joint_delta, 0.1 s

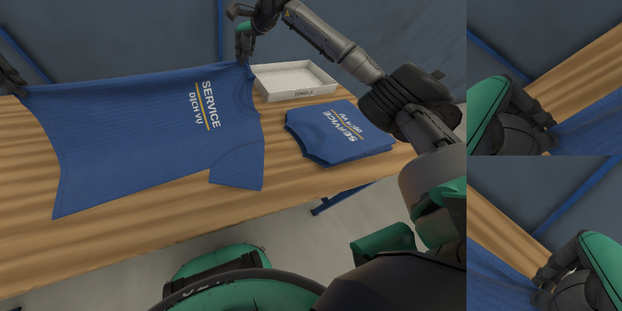R joints 88 42 -63 75 -121 64 -155, 714 -246 187, 14 2 -99, 99 9 14, 2, tips 14 33 125, 21 50 125, 4 51 127, -13 49 122, -27 49 109. L joints 86 60 -63 84 61 -65 28, 665 368 186, 13 2 -99, -99 -8 -13, 0, tips 16 -36 125, 22 -51 126, 3 -50 126, -12 -47 122, -27 -49 109. Torso joints 203. Base. Head -18 45. Camera 151 -25 440, 54 -22 -81, -30 -95 5

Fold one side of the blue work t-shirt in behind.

R505503502506501507504498t506544476i497475486m501485491r500498499l500500500 L509494501493502493494500t506453473i496526486m503515492r500499500 B500500500
